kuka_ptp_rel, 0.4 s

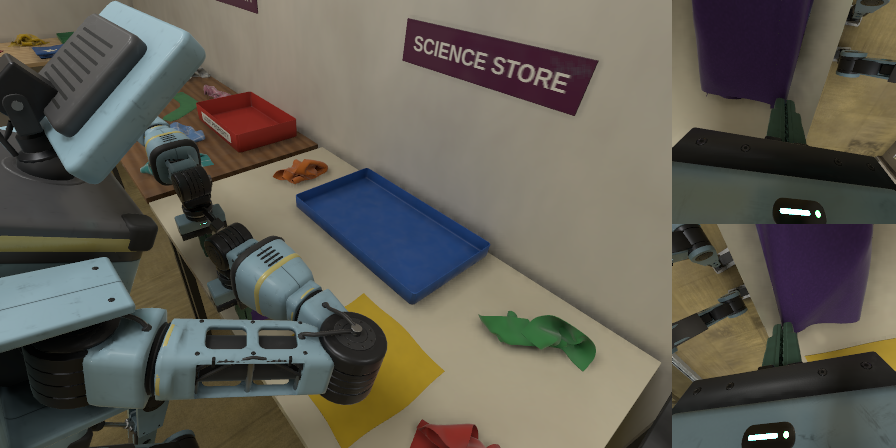R joints 105 38 -89 136 75 -92 16, 333 -122 37, 1 0 -100, 99 -14 1, 2. L joints 121 38 -104 130 81 -79 -5, 370 128 36, 1 -1 -100, -99 15 -1, 2. Torso joints 361. Base. Camera 125 -643 714, 53 58 -62, 75 -66 2

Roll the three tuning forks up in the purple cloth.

R: PTP_REL {A1 -0.55, A2 -1.07, A3 -2.63, A4 3.44, A5 -8.37, A6 -1.83, A7 4.44}
R: GRIP(2.9)
L: PTP_REL {A1 -0.77, A2 0.31, A3 -1.54, A4 4.17, A5 -9.20, A6 0.08, A7 5.48}
L: GRIP(2.8)
